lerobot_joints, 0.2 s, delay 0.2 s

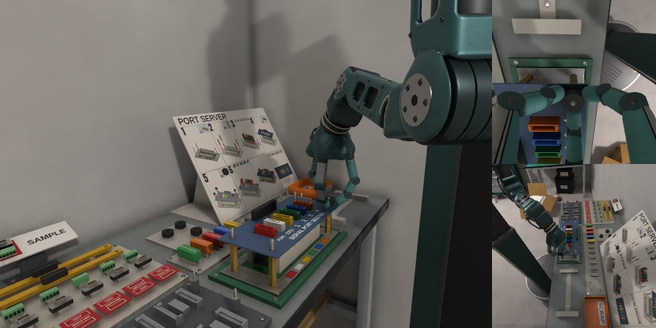R joints 109 -14 115 16 -64 155, 13 -273 91, 0 0 -100, -6 100 0, 25, tips 0 -22 152, 18 10 151, -18 10 152. Torso joints 813. Base. Camera 415 270 320, -35 -91 -22, -93 37 -3
{"j1.pos": 109.3, "j2.pos": -13.9, "j3.pos": 114.7, "j4.pos": 15.8, "j5.pos": -64.1, "j6.pos": 155.2, "grip.pos": 17, "thumb_x.pos": 0.0, "thumb_y.pos": -21.9, "thumb_z.pos": 151.8, "index_x.pos": 17.6, "index_y.pos": 10.1, "index_z.pos": 151.4, "middle_x.pos": -17.7, "middle_y.pos": 10.2, "middle_z.pos": 151.8, "t1.pos": 812.7, "forward.pos": 0.0, "left.pos": 0.0, "turn_left.pos": 0.0}

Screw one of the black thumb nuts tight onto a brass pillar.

{"j1.pos": 118.0, "j2.pos": -6.4, "j3.pos": 107.8, "j4.pos": 39.0, "j5.pos": -92.2, "j6.pos": 105.1, "grip.pos": 19, "thumb_x.pos": 0.0, "thumb_y.pos": -22.0, "thumb_z.pos": 151.8, "index_x.pos": 19.4, "index_y.pos": 11.3, "index_z.pos": 152.0, "middle_x.pos": -18.3, "middle_y.pos": 11.0, "middle_z.pos": 151.8, "t1.pos": 812.7, "forward.pos": 0.0, "left.pos": 0.0, "turn_left.pos": 0.0}
